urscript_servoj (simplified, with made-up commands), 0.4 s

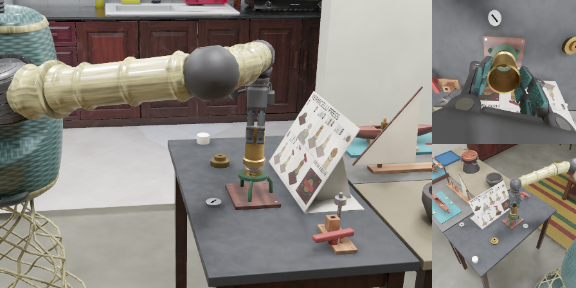R joints 106 43 74 106 101 82 -97, 728 -149 200, 0 1 -100, 38 93 1, 53. Torso joints 597. Camera 79 -1743 791, 30 89 -34, 95 -31 2
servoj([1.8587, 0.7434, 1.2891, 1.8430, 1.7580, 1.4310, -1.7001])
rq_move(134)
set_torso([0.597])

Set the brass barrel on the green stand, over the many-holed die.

servoj([1.8487, 0.7452, 1.2802, 1.8530, 1.7452, 1.4160, -1.6921])
rq_move(156)
